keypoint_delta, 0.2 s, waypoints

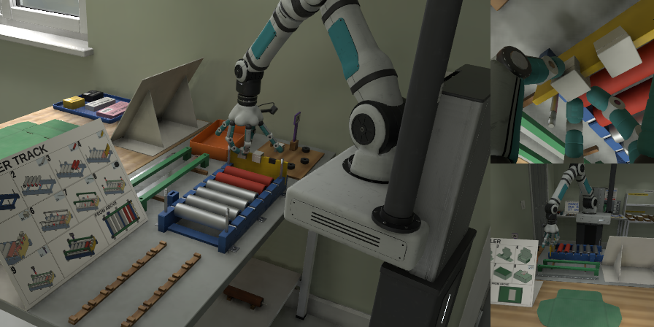R 42 647 1507, 1 100 1, -43 1 -90, 32, tips 0 -25 146, 108 -35 134, 12 21 145, -11 20 145, -112 -36 129. Base. Camera 756, 3 42 91, 100 -7 0

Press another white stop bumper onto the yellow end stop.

R501471504511501520491501476t500487500i504499496m510510501r490510501l499500500 B500500500
